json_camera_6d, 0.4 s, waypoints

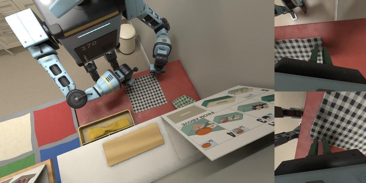R -77 -53 1000, -4 32 94, 82 55 -15, 15. L 139 -129 1036, -5 34 94, 100 -3 6, 15. Base. Camera 964, 4 -33 -94
{"right": {"position": [-0.077, -0.053, 1.000], "rotation": [0.572, -0.768, 0.288, 0.819, 0.553, -0.154], "gripper": 0.015}, "left": {"position": [0.139, -0.129, 1.036], "rotation": [-0.051, -0.939, 0.339, 0.998, -0.032, 0.063], "gripper": 0.015}, "base": [0.000, 0.000, 0.000]}

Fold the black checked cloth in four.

{"right": {"position": [-0.069, -0.035, 0.986], "rotation": [0.702, -0.664, 0.257, 0.711, 0.674, -0.200], "gripper": 0.025}, "left": {"position": [0.146, -0.112, 1.022], "rotation": [0.303, -0.890, 0.341, 0.952, 0.302, -0.058], "gripper": 0.025}, "base": [0.000, 0.000, 0.000]}
